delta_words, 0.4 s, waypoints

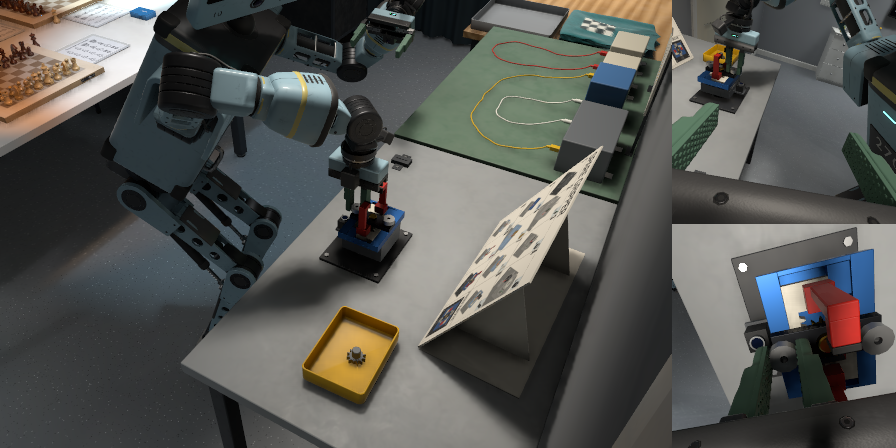R 46 765 931, 0 100 0, 87 0 -49, 22. L 102 608 1364, -43 21 -88, -90 -4 44, 110. Base. Camera 870, 0 66 75, 100 0 0

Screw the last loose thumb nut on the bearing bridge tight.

R right 1 up 1 cw 6 open 15 L right 0 B500500500
